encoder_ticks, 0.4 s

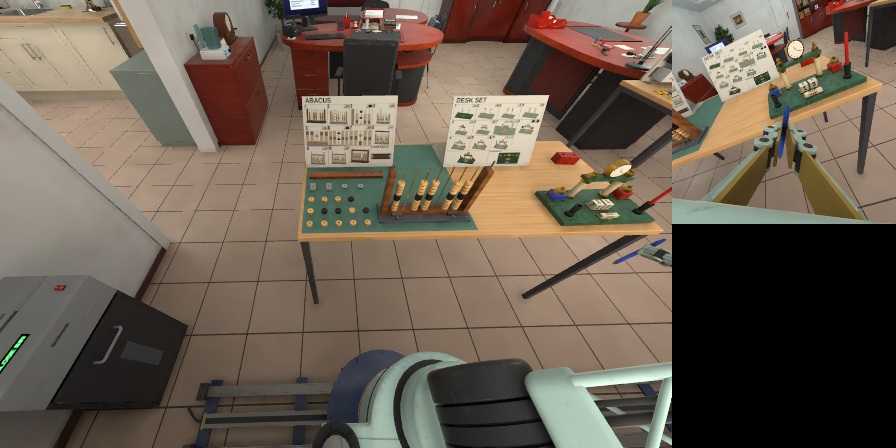R joints 84 49 106 77 64 -120, 404 -724 873, 87 9 -49, -17 -87 -46, 9. Torso joints 24. Base. Camera 55 211 1447, 62 1 -79, 1 -100 0
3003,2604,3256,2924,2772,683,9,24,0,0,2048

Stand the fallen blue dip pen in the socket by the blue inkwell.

2962,2591,3231,2965,2839,493,0,24,0,0,2048
